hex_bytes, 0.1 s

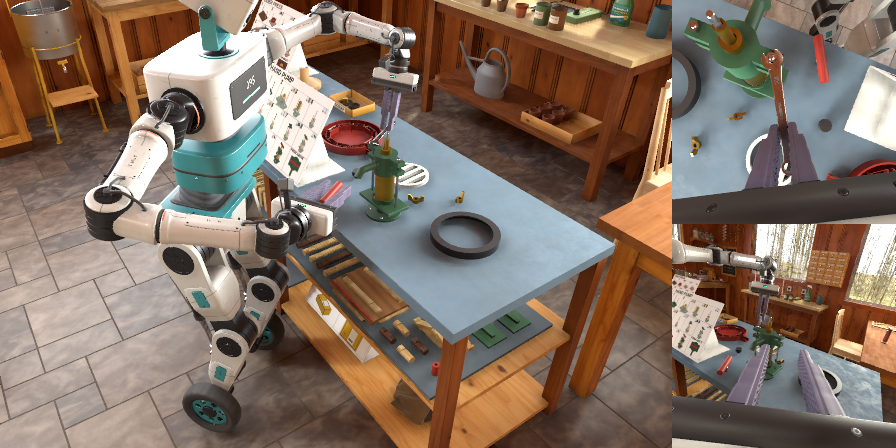R -7 698 1088, 46 14 88, 89 -1 -46, 40. L 148 816 1626, -14 96 -23, -90 -3 44, 12. Base. Camera 1037, -1 59 81, 100 1 0

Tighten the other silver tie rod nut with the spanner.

800800800800800800B037FF7E88007F37FF83AFFF800800800
